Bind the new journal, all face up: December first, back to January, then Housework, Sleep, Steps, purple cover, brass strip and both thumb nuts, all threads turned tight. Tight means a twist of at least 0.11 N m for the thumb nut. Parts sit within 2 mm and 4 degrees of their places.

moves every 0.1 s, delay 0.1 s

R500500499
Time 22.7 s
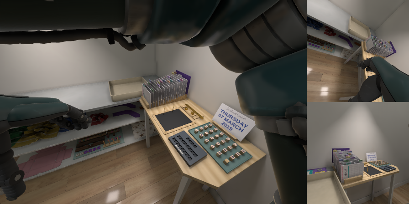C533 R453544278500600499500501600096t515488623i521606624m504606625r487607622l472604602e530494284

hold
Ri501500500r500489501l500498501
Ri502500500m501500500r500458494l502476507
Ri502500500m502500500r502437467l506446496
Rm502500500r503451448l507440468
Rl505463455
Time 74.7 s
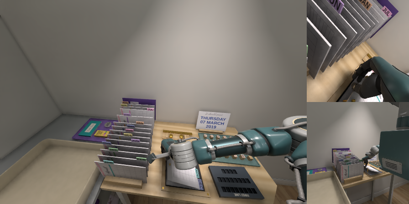C533 R515629322500600501482499598007t516536624i524558626m506558625r490540566l479539559e599555292

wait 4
Rt498499500
R501499499m500500499
R500497499t498498500
R499496499
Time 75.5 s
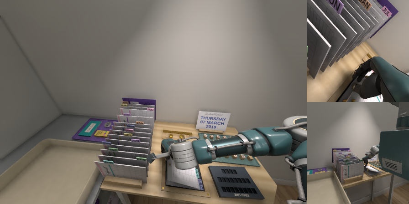C533 R515628322500600500483500598008t516536624i524558626m507559625r490540566l479539559e599555291

R500495499t498498501m500499500
R501496499t498498501
R502497499
R503499499m499498499
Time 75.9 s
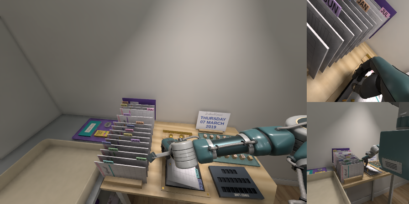C533 R515627322500600500483500598008t516536625i524558626m507559626r490540566l479539559e600554291

Rt497498500
hold
hold
R500501499
R499502499m500497499
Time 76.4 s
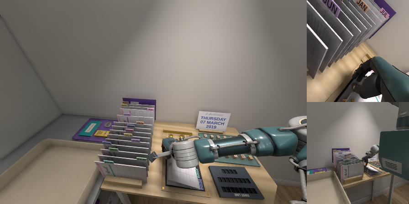C533 R516626322499600500482499598008t516536624i524558626m506559625r490540566l479539559e600554290

R498503500t497498500
R497503500
R497502499t496498500
R496500499
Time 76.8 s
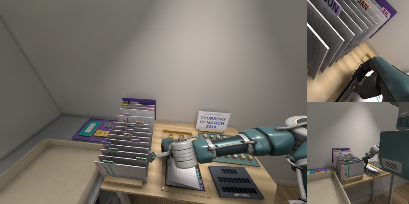C533 R514628322500600500483500598009t515535624i524558626m506558625r490540566l479539559e599555292

R496498499
R496498500t498499501m500501501
Rt501501501
R499499499t503502500
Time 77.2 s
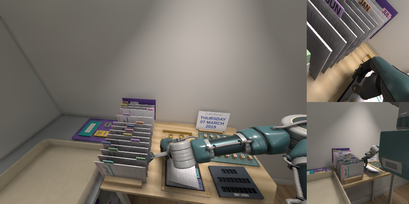C533 R513627322500600500483500598009t512533625i524558626m506557625r490540566l479539559e598555293

Rm500501500
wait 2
R500500499
R501501499
R502502499
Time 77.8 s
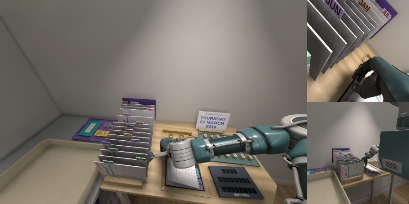C533 R514627322500600500483500598008t515535625i524558626m506558625r490540566l479539559e598555292

R502502499
R501502499
R500503499
R500504499
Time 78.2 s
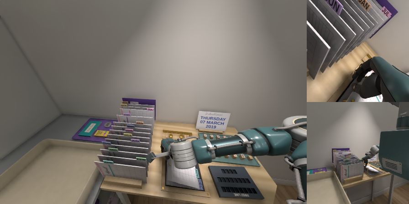C533 R514628322500600500483500598008t515536624i524558626m506558625r490540566l479539559e599556292

R500505499
R499506499
R499507499
R500507499t499499500
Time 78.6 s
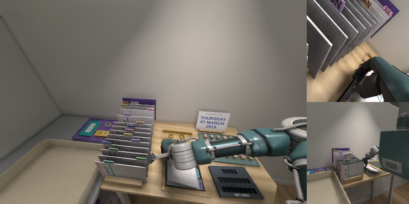C533 R514631322500600500483500598008t516536624i524558626m506559625r490540566l479539559e599557292

R499506499
Rt498498500
Rt497498500
hold
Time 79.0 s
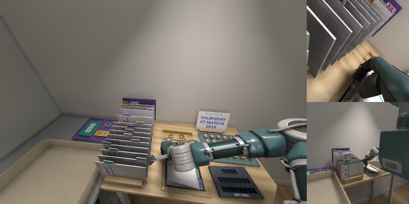C533 R514632322500600500483500599007t516536624i524558626m506559625r490540566l479539559e598558292

Rt497498500
hold
R496497499t496498501
R493494499e494493505
R494490500
R497487500t501501500
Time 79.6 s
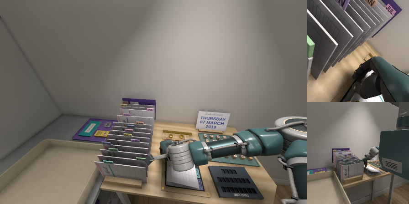C533 R513631322500600500483500599010t512534625i524558626m506559625r490540566l479539559e597557294

R500487499t502501500
R502487498
R506491498
R509495499
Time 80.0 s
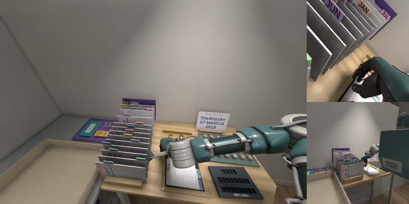C533 R514626322500600500483500598009t514535625i524558626m506559625r490540566l479539559e599554292

R509501499
R506505499
hold
R500501499
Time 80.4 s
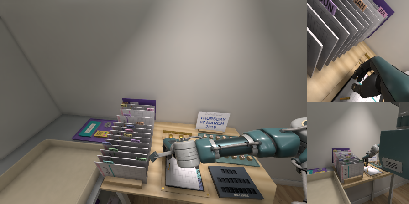C533 R517627322500600500483500598009t514535625i524558626m506559625r490540566l479539559e601555289

hold
hold
R499501499
R499503499
R499504499
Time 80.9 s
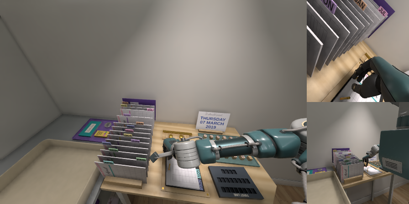C533 R517628322500600500483500598009t514535625i524558626m506559625r490540566l479539559e601555289

R499504499
R499504499
R499504499
R499504499499500500500
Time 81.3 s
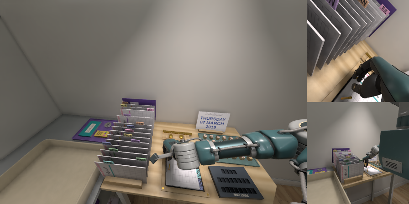C533 R517629322500600500483500598009t514535625i524558626m506559625r490540566l479539559e601557289

R499504499
R499504499
R499504499
R499503500
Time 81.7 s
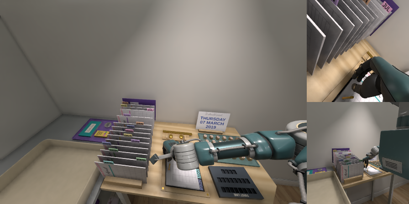C533 R517631322500600499483501598009t514535625i524558626m506559625r490540566l479539559e601558290

hold
hold
hold
R499484498e502487497
R498468500500500499500
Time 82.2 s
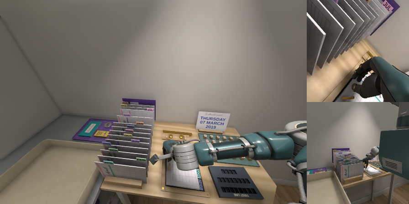C533 R517629322500600499483501598009t514535625i524558626m506559625r490540566l479539559e601556289

R492455506499505497500
R485449510498510495500
R479443511501511495500e472460517
R478440507505509497500e472460511
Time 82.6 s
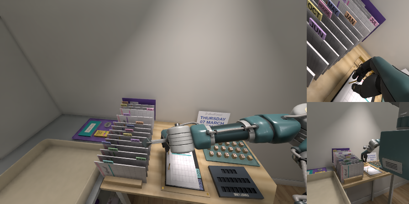C533 R512608325505600499493502600009t514535625i524558626m506559625r490540566l479539559e593541294

R477440500510508499500e473462507
R473445495514507500500e468466508
R459461496516506501500e452471516
R446481499516505502500e437481523
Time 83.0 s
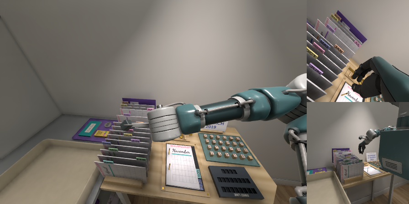C533 R500586326506598516504483599009t514535625i524558626m506559625r490540566l479539559e578527299

R444498503514504502500e434493524
R450509504511503502500e442502520
R462512503507501502500e455506513
R472511501505500501500
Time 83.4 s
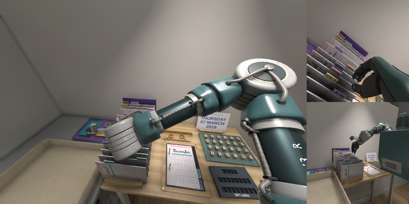C533 R480588328504595532509468594009t514535625i524558626m506559625r490540566l479539559e554525307

R485506500
R494502500501500501500
hold
hold
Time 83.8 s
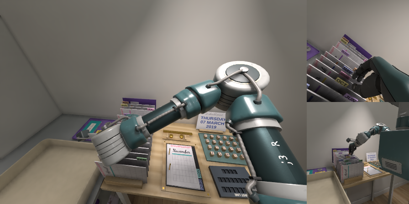C533 R476589329503594534510466594009t514535625i524558626m506559625r490540566l479539559e549527308

R490505499
R481511500
R480516500
R486517500
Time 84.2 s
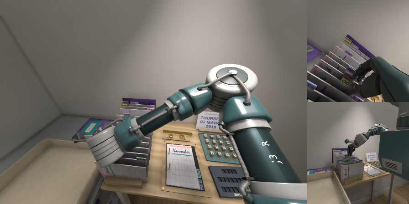C533 R471593329504594534509466594009t514535625i524558626m506559625r490540566l479539559e543530310

R494516499
R498512499e495506502
R500508499e497500500
Re499501500
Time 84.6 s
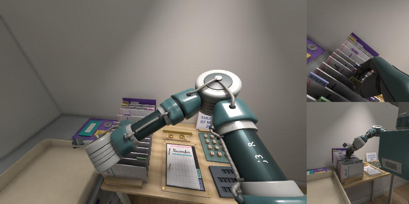C533 R469599329503594534510466594009t514535625i524558626m506559625r490540566l479539559e540532311

hold
hold
hold
R499500499t501507500i500494500m500495500
